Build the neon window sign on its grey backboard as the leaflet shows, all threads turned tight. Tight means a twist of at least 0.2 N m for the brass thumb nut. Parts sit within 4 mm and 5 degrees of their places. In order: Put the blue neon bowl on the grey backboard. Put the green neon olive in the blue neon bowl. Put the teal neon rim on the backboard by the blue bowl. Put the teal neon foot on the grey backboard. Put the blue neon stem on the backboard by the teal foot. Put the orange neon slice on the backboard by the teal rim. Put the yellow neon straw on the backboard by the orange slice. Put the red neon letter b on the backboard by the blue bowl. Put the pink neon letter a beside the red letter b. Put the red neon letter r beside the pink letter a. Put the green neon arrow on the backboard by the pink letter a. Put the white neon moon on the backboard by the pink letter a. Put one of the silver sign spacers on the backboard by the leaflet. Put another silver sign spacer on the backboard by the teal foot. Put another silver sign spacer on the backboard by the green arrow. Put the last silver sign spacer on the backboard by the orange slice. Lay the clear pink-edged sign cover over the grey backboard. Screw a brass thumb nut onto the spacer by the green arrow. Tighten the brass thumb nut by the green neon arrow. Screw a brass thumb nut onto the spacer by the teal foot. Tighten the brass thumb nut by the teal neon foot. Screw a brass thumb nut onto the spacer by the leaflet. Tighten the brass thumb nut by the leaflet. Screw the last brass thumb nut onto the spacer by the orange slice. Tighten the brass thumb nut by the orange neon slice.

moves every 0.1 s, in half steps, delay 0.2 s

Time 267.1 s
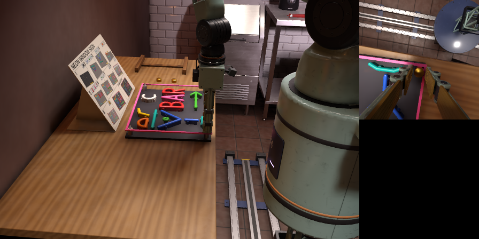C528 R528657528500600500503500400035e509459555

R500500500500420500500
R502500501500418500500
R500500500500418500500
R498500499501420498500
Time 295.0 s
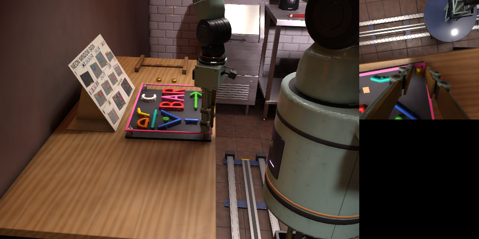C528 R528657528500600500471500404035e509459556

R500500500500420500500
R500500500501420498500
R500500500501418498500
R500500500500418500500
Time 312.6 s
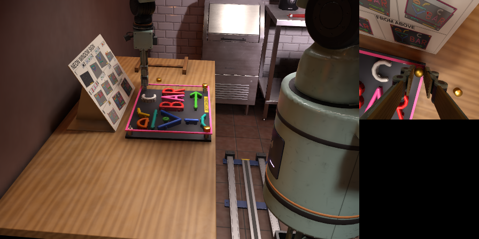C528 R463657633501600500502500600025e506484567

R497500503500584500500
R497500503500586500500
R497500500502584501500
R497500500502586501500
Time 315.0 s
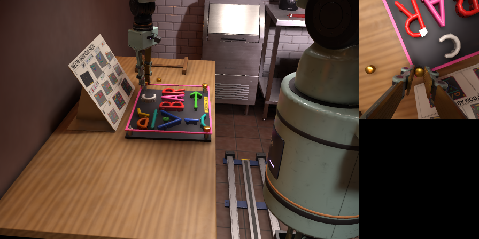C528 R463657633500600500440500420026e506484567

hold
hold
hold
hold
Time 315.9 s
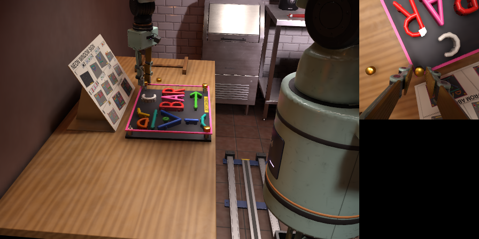C528 R462657633500600500450500413035e506485567

R500498500500420500500
R500498500500420500500
R500500500500418500500
R500502500500418500500
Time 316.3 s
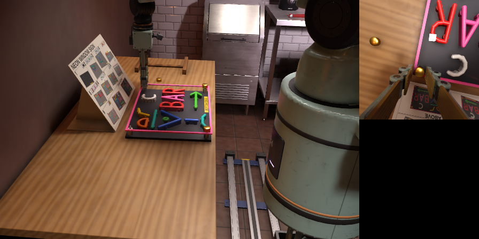C528 R462657633500600500516500401035e506484567

R500500500500420500500
R500500500500420500500
R500500500500418500500
R500500500501418498500
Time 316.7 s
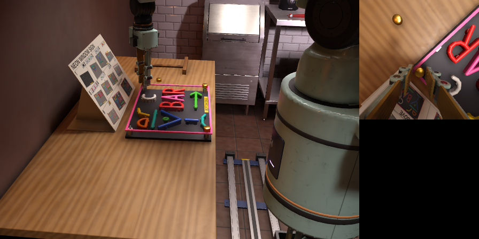C528 R462657633500600500569501428035e506484567

R500500500501420498500
R500500500500420500500
R500500500498418499500
R500500500500418500500
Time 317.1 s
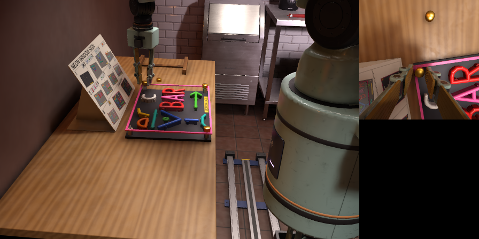C528 R462657633500600501598500481035e506484567

R500500500500420500500
R503500500500420500500
R500500500500418500500
R500500500500418500500
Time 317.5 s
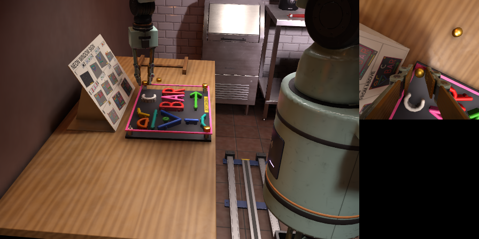C528 R462657633500600500594500533035e506485567

R500500500500418500500
R500500500500420500500
R500500500500420500500
R500500500500418500500
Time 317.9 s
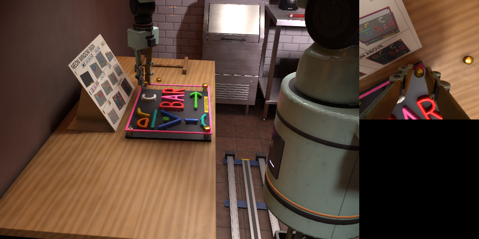C528 R463657633500600500551500586035e506485567

R500500500500418500500
R500500500500420500500
R500500500501420498500
R500500500501418498500
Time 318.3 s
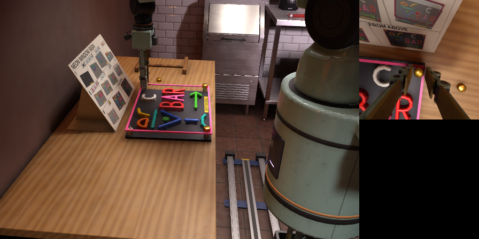C528 R463657633500600500493500600035e506485567

R500500500500418500500
R500500500500420500500
R500500500500420500500
R500500500500418500500
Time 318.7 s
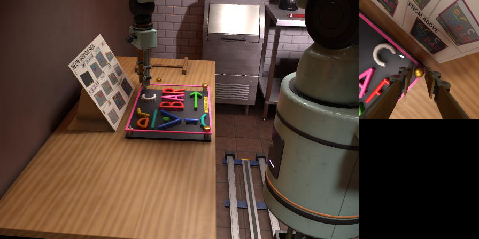C528 R463657633500600500443500582035e506485567

R500500500500418500500
R500500500500420500500
R500500500500420500500
R500500500500418500500
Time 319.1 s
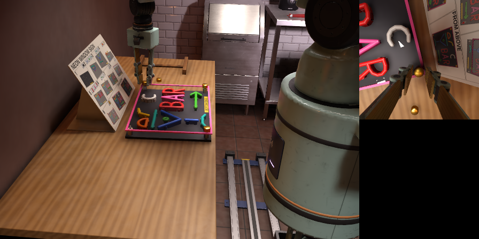C528 R463657633500600500404500528035e506484567

R500500500500428500500
R500500500500460500500
R500500500500488500500
hold
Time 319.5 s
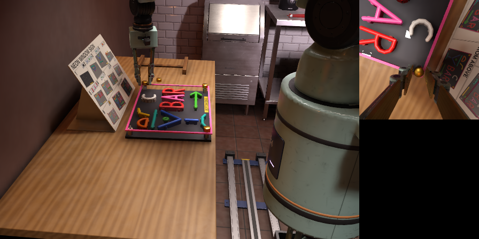C528 R463657633500600500403500478035e506484567

R500500500500502500478
hold
hold
hold
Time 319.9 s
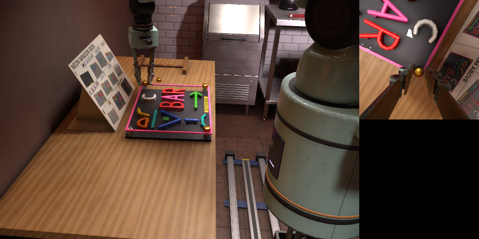C528 R463657633500600500404500473034e506484567

hold
hold
hold
hold
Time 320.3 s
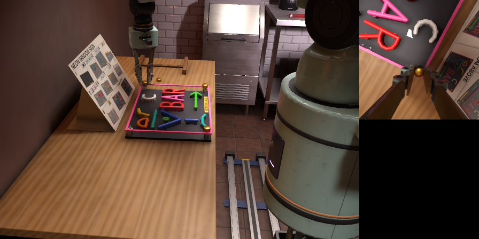C528 R463657633500600500404500473025e506484567

R500500500500534500500
R500500500500568500500
R498500499500580500500
R497500500500580500500
R497500500500582500500
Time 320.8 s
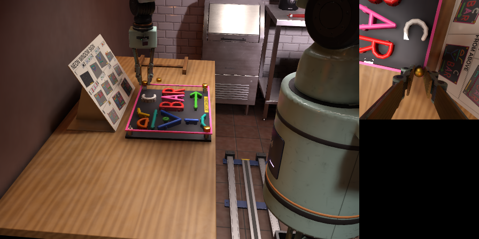C528 R463657633500600500400500505025e506485567

R497500500500582500500
R497500500500580500500
R497500500500580503500
R497500500502582501500
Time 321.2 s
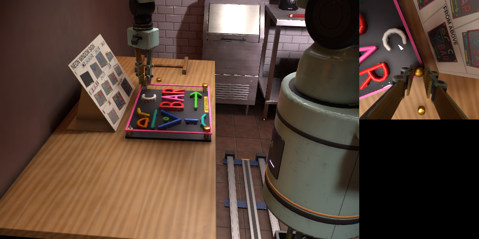C528 R463657633501600500426500567025e506485567

R497498500500582500500
R497498500500582500500
R497498500500580503500
R497498500500580503500
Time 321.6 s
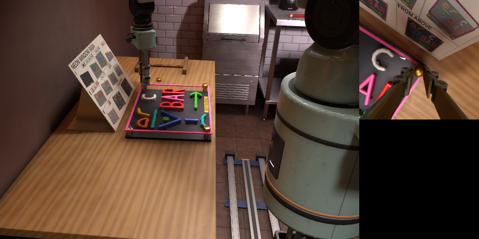C528 R463657633501600500470500595025e506485567

R497498500502582501500
R496498502500582500500
R496498502500582500500
R496498502502580501500
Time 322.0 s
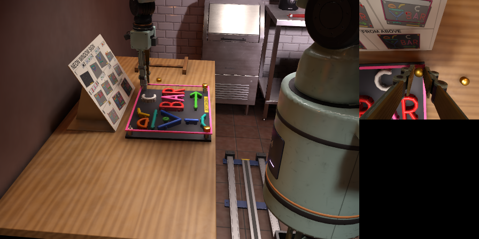C528 R463657632501600500537500593025e506485567

R497498500502580501500
R497498503500582503500
R497498503500582503500
R497498503502580501500
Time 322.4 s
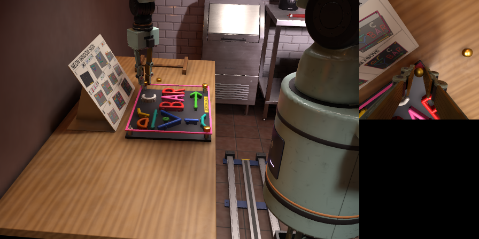C528 R463657632501600500579499561025e506485567

R496498502502582501500
R497498503500582500500
R499498502500582500500
R499498502502580501500
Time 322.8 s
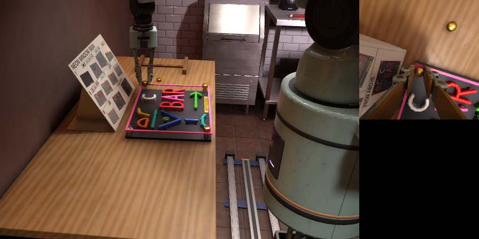C528 R463657632500600500600500504025e506485567

R499498502502582501500
R499498502500582500500
R499498502499582502500
R499498502502580501500
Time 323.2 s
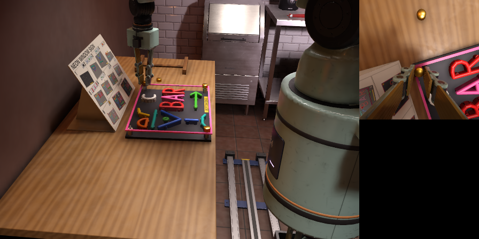C528 R463657632501600500580499440025e505485567

R499498502502582501500
R499498502502582501500
R499498502500582503500
R499498502502580501500
